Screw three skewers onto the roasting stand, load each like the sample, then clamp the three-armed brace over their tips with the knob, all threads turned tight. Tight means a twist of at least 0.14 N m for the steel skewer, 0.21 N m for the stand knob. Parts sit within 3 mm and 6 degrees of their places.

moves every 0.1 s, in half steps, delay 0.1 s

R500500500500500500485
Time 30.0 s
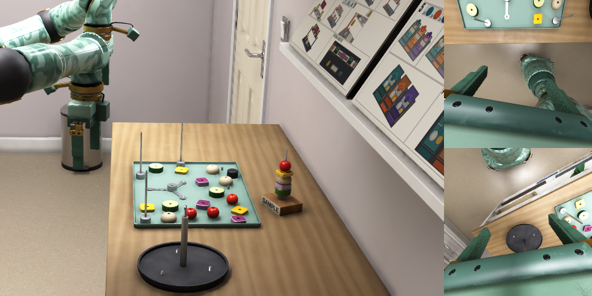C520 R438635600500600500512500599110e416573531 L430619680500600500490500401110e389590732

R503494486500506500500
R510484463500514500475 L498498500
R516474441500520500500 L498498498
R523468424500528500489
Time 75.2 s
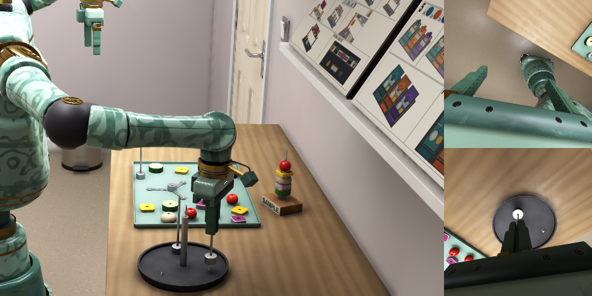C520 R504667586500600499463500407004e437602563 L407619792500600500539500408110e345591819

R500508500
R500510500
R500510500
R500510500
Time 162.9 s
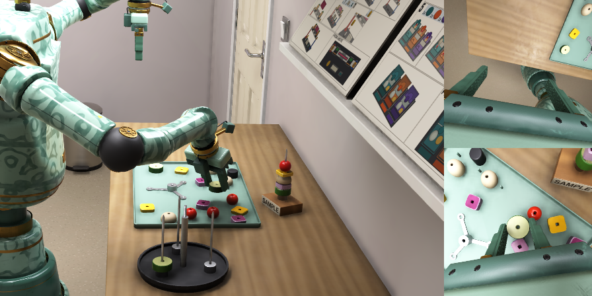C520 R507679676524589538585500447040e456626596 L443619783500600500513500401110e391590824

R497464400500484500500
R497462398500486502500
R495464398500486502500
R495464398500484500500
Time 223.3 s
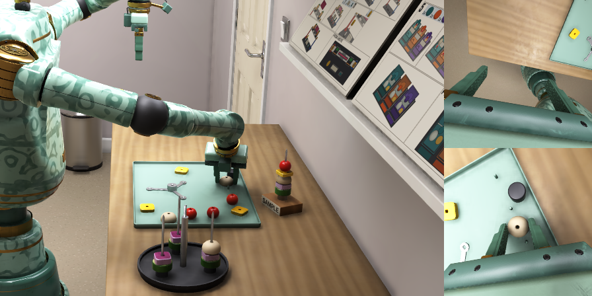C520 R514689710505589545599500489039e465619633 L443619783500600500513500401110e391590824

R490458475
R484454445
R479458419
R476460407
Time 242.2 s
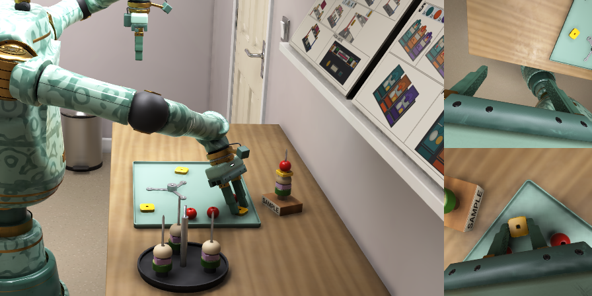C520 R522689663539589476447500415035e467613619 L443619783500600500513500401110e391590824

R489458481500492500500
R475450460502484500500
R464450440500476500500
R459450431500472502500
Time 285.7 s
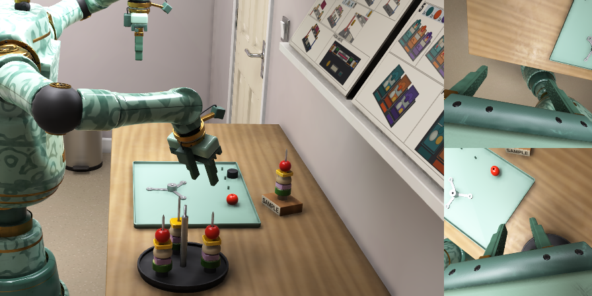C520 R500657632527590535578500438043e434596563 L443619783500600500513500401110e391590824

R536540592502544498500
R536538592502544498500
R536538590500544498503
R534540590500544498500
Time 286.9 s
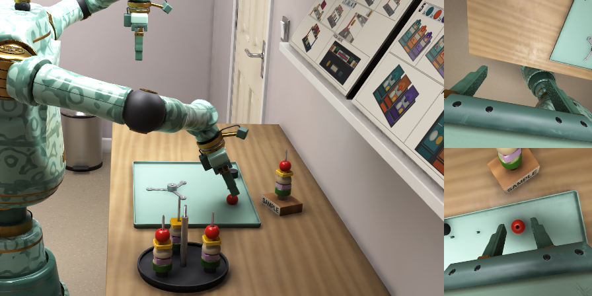C520 R518682676545589507514500401046e465610610 L443619783500600500513500401110e391590824

hold
R498514502
R498528504498498500500
R498530502
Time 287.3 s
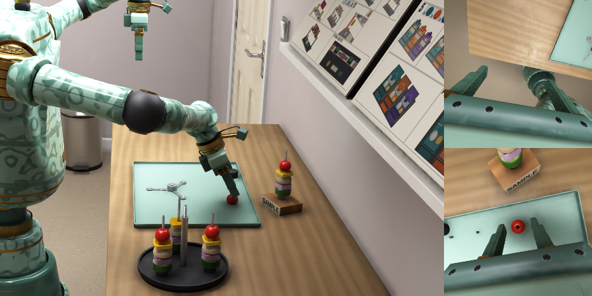C520 R518684677545589507515500401046e465612611 L443619783500600500513500401110e391590824

R498524500500500500500
R500514500
R500504500
hold
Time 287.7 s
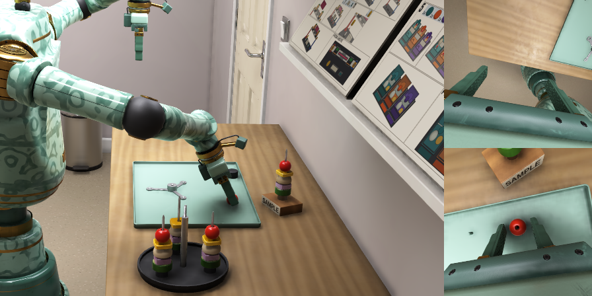C520 R518688677545589506515500401046e465614612 L443619783500600500513500401110e391590824

R498498500500500500477
hold
hold
R500500498
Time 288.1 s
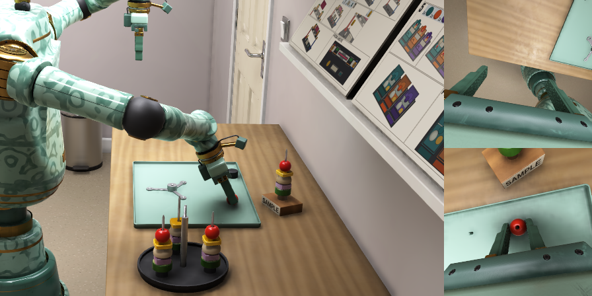C520 R518688677545589506515500401030e465614612 L443619783500600500513500401110e391590824

hold
hold
R500500500500500500490
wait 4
R493478488
R486456475
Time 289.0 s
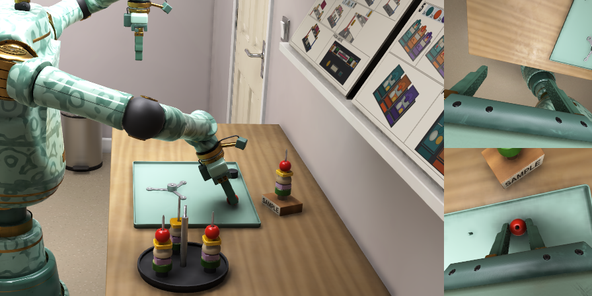C520 R517687676545589506515499401030e465613610 L443619783500600500513500401110e391590824

R479446449
R469448426
R462452414
R462454410500500500500
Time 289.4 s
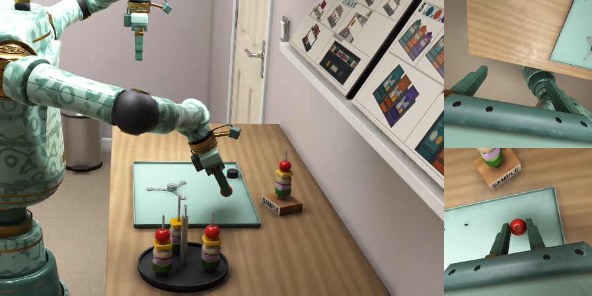C520 R512677664545589507515500401030e462607599 L443619783500600500513500401110e391590824

R462454410
R460454410e444464418
R460456410
R460456410
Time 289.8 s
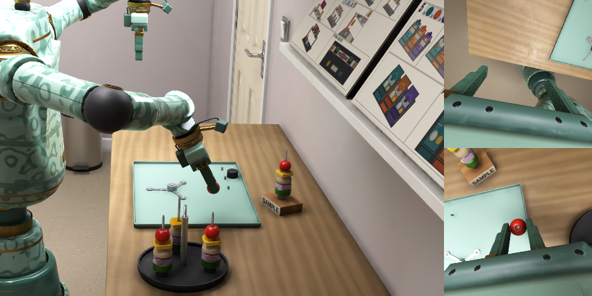C520 R504667644545589507515500401030e451600579 L443619783500600500514500401110e391590824

R462454410
R462454410
R460456410
R460456410
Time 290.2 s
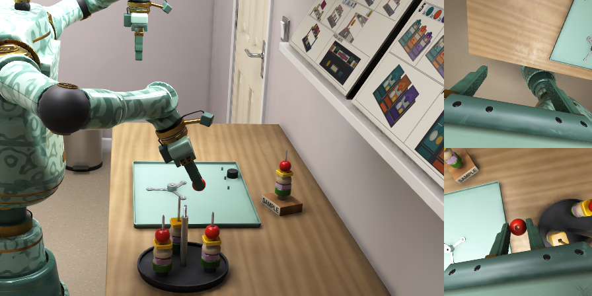C520 R495657625545589507515500401030e434596563 L443619783500600500513500401110e391590824

R462460414
R465468422
R476486441
R486504467
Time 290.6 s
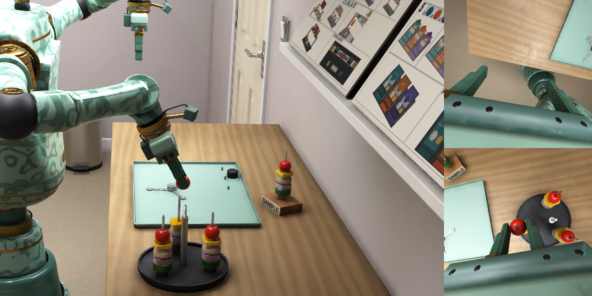C520 R487649607545589507515500401030e413597553 L443619783500600500513500401110e391590824

R493506484
hold
hold
hold
R500502500
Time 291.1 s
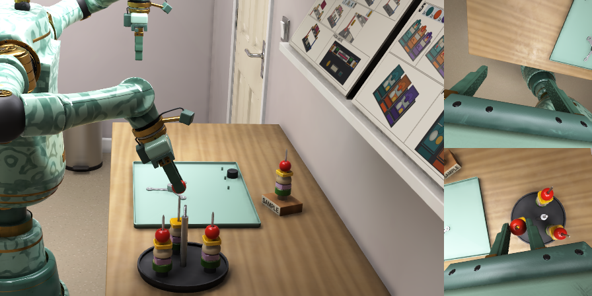C520 R486650604545589507515500401030e408598552 L443619783500600500513500401110e391590824

R502506502
R502510504
R500510504
R500510502
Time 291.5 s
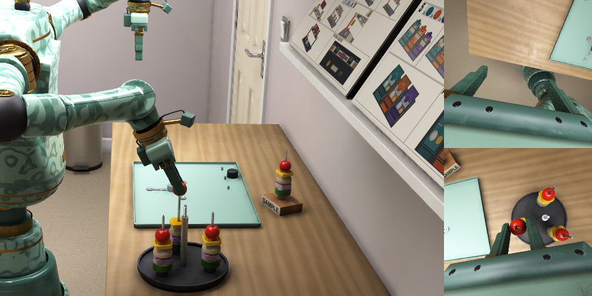C520 R486652605545589507515500401030e409598552 L443619783500600500513500401110e391590824

R500510500
R500510500
R500510500
R500506500
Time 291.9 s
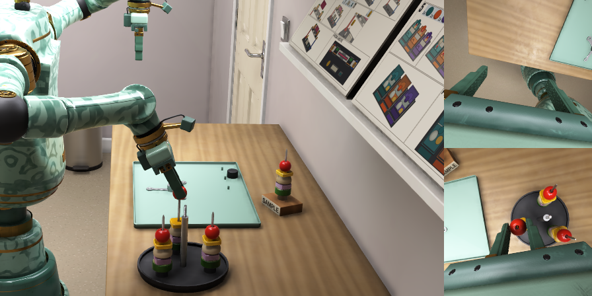C520 R487654605545589507515500401030e410598552 L443619783500600500513500401110e391590824

R498502500
hold
hold
hold
R500514500
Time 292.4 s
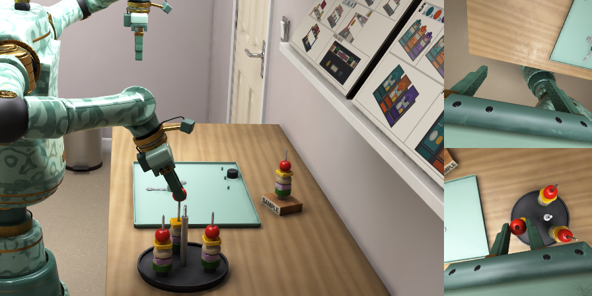C520 R486655605545589507515500401030e410598552 L443619783500600500513500401110e391590824

R500530500
R500544500
R500550498
R500540498
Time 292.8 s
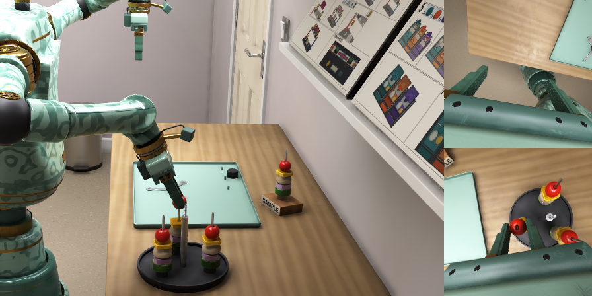C520 R486661605545589507515500401030e411599552 L443619783500600500513500401110e391590824

R500526500500500498500
R500514500
R500504500500500500515
R500504500500500502513
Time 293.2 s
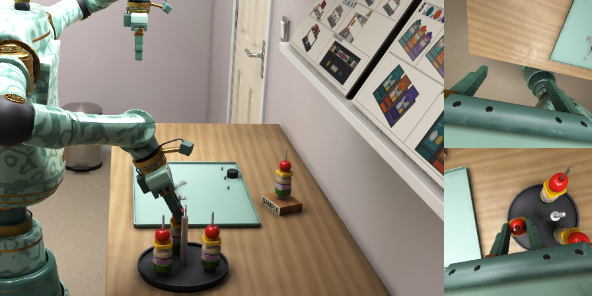C520 R486667605546589507515500401030e412600553 L443619783500600500513500401110e391590824

hold
hold
hold
hold
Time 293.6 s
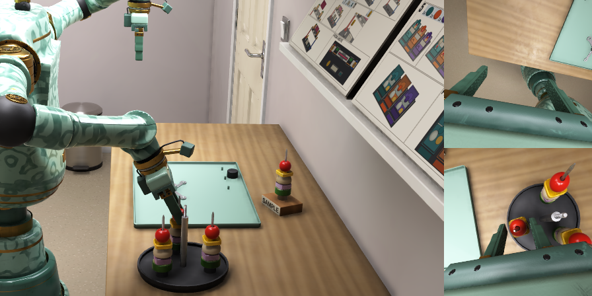C520 R487668605545589507515500401043e412600553 L443619783500600500513500401110e391590824

hold
R482480497
R462460497
R446446508500502500500
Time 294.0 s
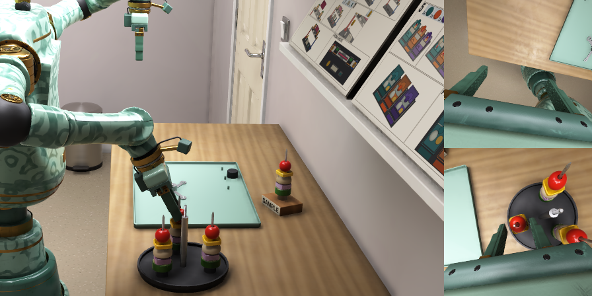C520 R483664605545589507515500401043e407599552 L443619783500600500513500401110e391590824

R440444526500506500500
R460468559500512500500
R486498587500516502500
R501516600500516502500e633484545
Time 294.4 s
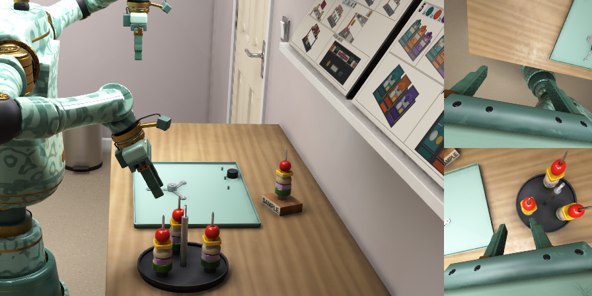C520 R474656614546589504509500400043e406599551 L443619783500600500514500401110e391590824

R503522604500516500497e643486565
R503520600500516498500
R501522602500516500500
R503524602500516500500
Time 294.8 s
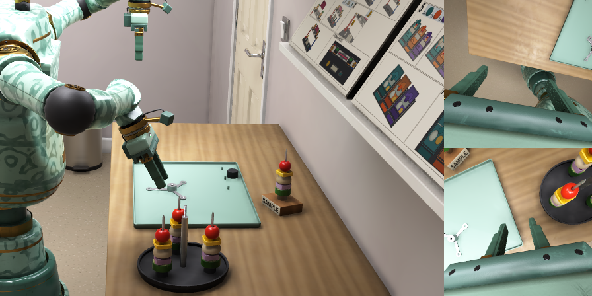C520 R475661636546589498496500400040e436597565 L443619783500600500513500401110e391590824

R503524602502516500500e596512614
R503524602502516500500e584492625
R503522600500516500500e571478632
R503522602500516500500e555476635
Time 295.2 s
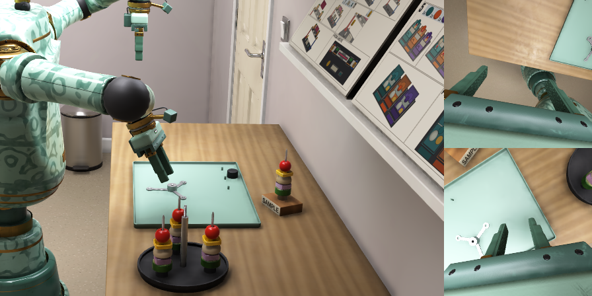C520 R476667658545589492483500402040e459598591 L443619783500600500513500401110e391590824

R503522602502514500500e537480634
R503522600502514500500e522498623
R500524596502516502500e511510611
R500530588502514502500e503514600
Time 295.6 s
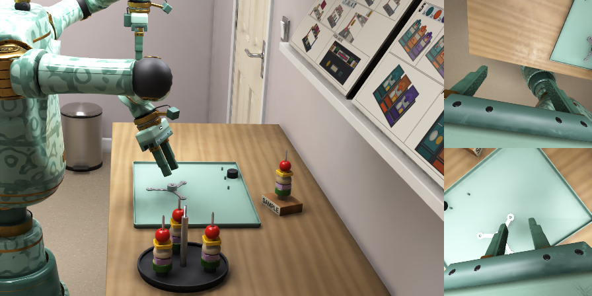C520 R477672681544589486470500405040e468594620 L443619783500600500513500401110e391590824

R501534574502510500497
R501534546500506500500
R501534518500502500500
R500522504
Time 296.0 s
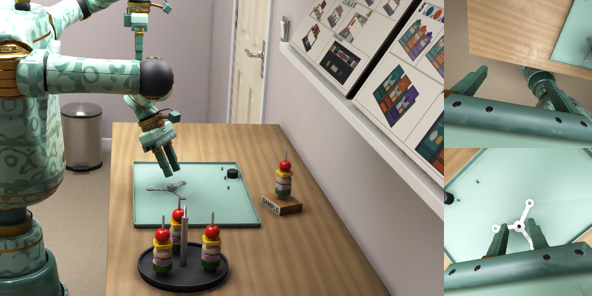C520 R478681694542589482463499407037e467601640 L443619783500600500513500401110e391590824

hold
hold
hold
R500514498
R500528498502500500500
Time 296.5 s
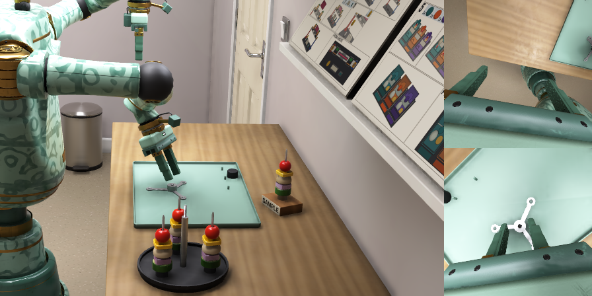C520 R478682694542589483463500407037e467601640 L443619783500600500513500401110e391590824

R498530498
R498524498
R498514500
R500504500
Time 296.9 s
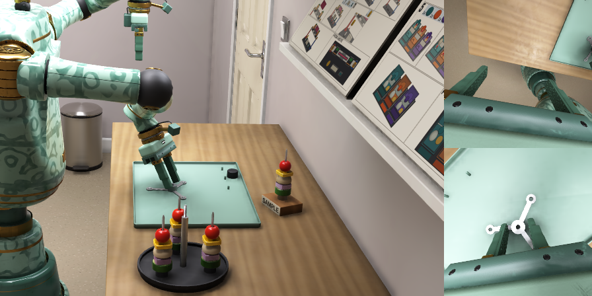C520 R477688694542589484463500407037e467606640 L443619783500600500513500401110e391590824

hold
hold
R498498500500500500463
hold
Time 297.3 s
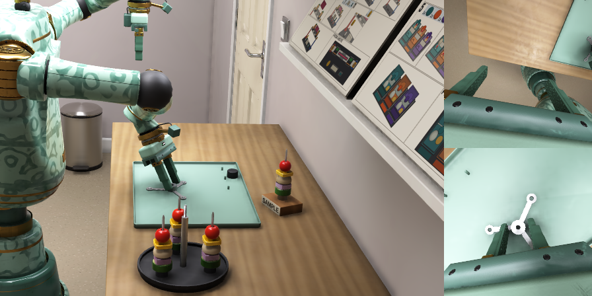C520 R478688694542589484463501407032e467606640 L443619783500600500513500401110e391590824

hold
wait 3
R501478486500498500500
R504456470500494500500
R508448441498488500500
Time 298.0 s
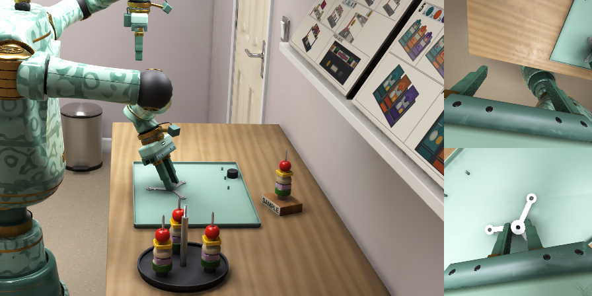C520 R478685692543589484465501406025e468602636 L443619783500600500513500401110e391590824

R511450417498482500500
R512452405500480500500
R513454401498482500500
R513456401498482500500
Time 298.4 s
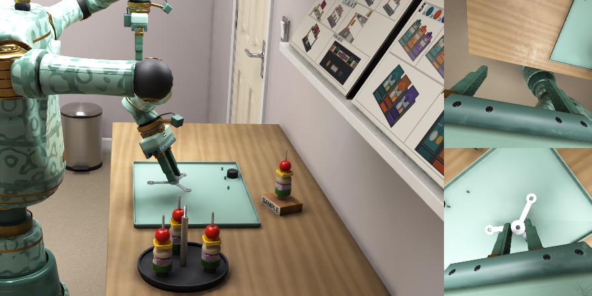C520 R480674674544589490478501403025e467592613 L443619783500600500513500401110e391590824

R511456401498480500500e458460381
R511456401498480500500e444462379
R513456401498480500500e432466382
R511456401498480500500
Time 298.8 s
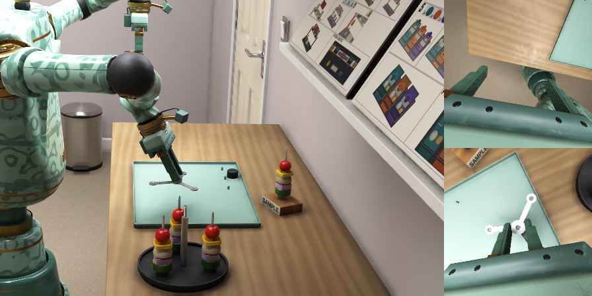C520 R482666655545589496491500400025e459586592 L443619783500600500514500401110e391590824

R511456401500480500500
R512454403500482500500
R509458401500482500500
R511460401498480500500e391544423
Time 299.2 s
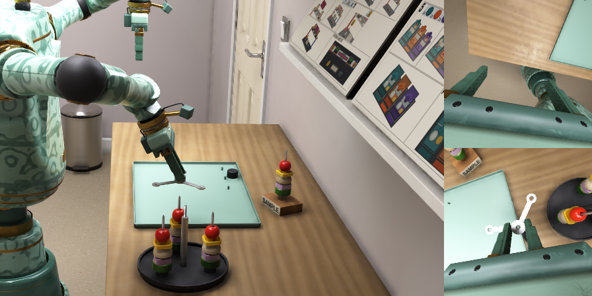C520 R485656634545589503507501400025e438584567 L443619783500600500513500401110e391590824

R511464401498480500500e396554441
R511470395498480500500
R513476397498480500500
R513486401500482500500
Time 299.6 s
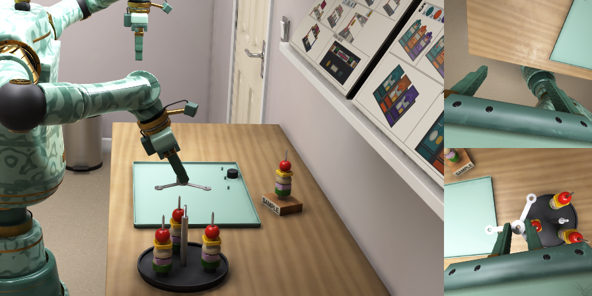C520 R488648612544589510522500403025e414594554 L443619783500600500513500401110e391590824

R510496409500482500500
R508508435498486500500
R504516464
R501512486498498498500
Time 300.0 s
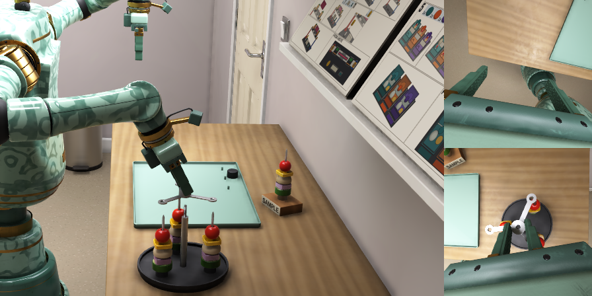C520 R490648593542589516535501406025e403600551 L443619783500600500513500401110e391590824

hold
R500498500500500500500
hold
hold
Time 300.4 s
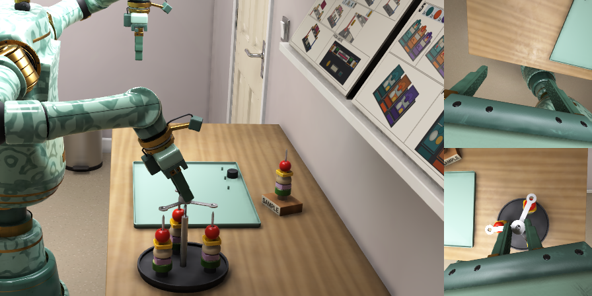C520 R490649591542589516536500407025e402600551 L443619783500600500513500401110e391590824

R500502502
R500506502500502500500
R498510502
R498510500
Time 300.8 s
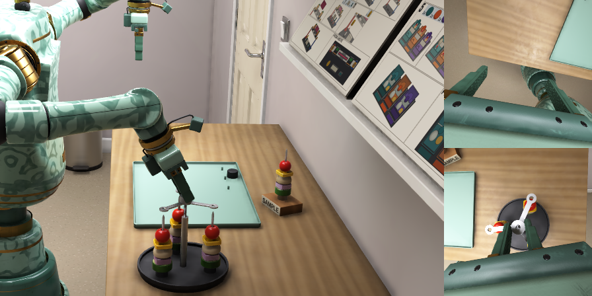C520 R491650591542589516535500406025e402600551 L443619783500600500513500401110e391590824

R500510500
R500510500
R498510500
R498510500
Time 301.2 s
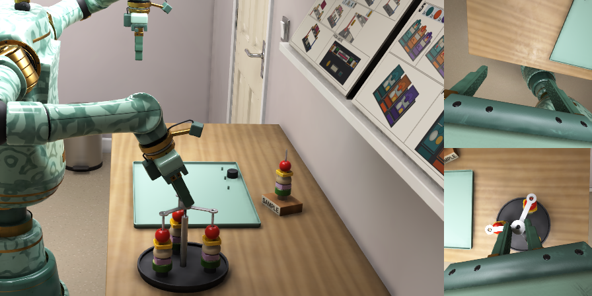C520 R491653591542589516535500406025e402600551 L443619783500600500513500401110e391590824

R500508500
hold
hold
R498510500
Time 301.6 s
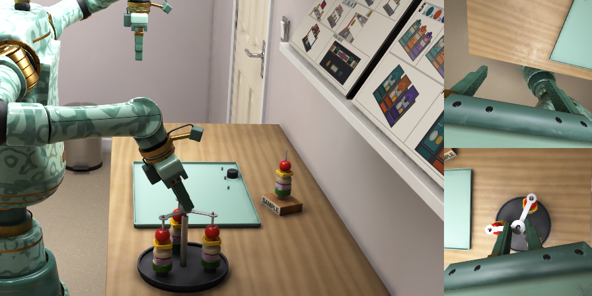C520 R491655591542589516535500406025e403600551 L443619783500600500513500401110e391590824

R500522500
R500516500
R500506500500500500514
R500500500500500500510
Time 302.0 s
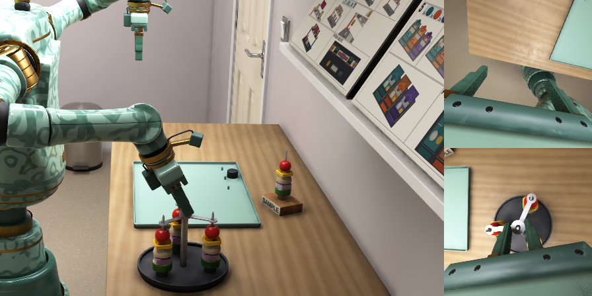C520 R491658591542589516535500406025e403600551 L443619783500600500513500401110e391590824

hold
hold
hold
hold
R499476508
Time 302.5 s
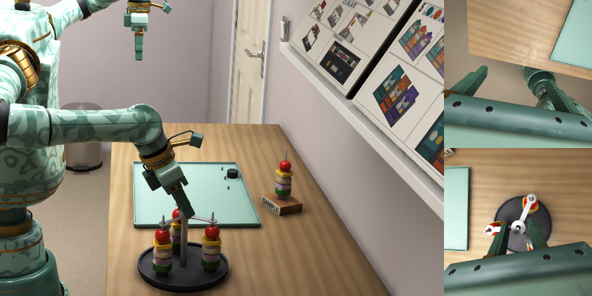C520 R491658591542589516535500406035e403600551 L443619783500600500513500401110e391590824

R501458522
R510470555500502500500
R520492585500504500500
R523508599500504500500
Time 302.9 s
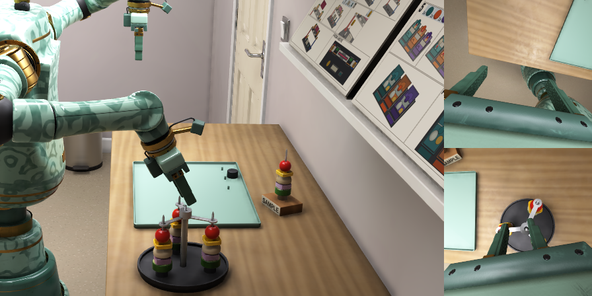C520 R492652600543589515534500406035e411596553 L443619783500600500514500401110e391590824

R521516601500504500503
R519518601500504498500e593468542
R519518601502504498500
R521516601502504500500
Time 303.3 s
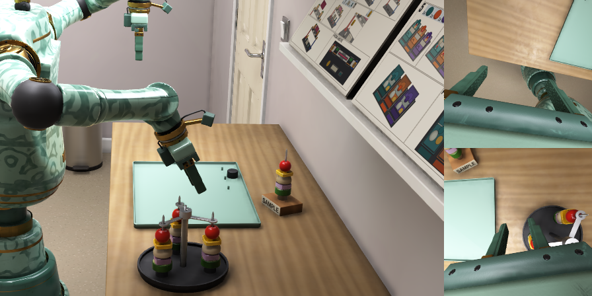C520 R496655619543589513531499405038e426591559 L443619783500600500513500401110e391590824

R521518601500506500500
R521518601
R521516603502504498500e578498581
R521516601502504498503e570498586
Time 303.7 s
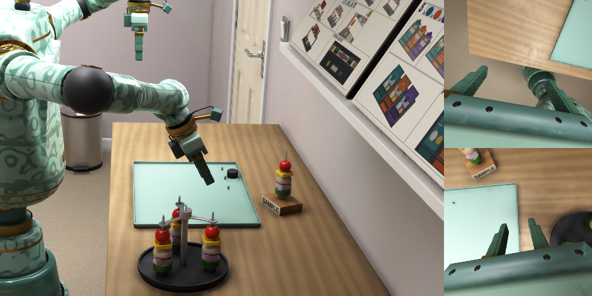C520 R501660641543589512527499404038e446589574 L443619783500600500513500401110e391590824

R519516599502504500500
R519518601500504500500
R521518599500504500500
R521516599502504500500
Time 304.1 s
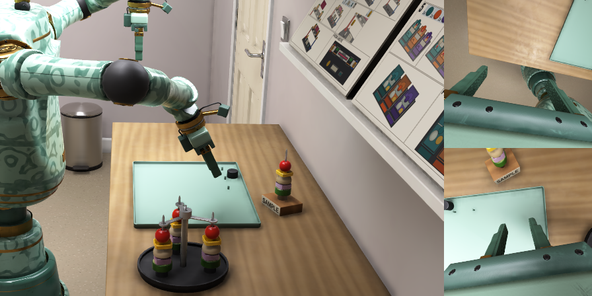C520 R506664664544589511524500403041e460590594 L443619783500600500513500401110e391590824

R521516601502504498500
R521516599500506498503
R521518599
R521518601502504500500e509520606
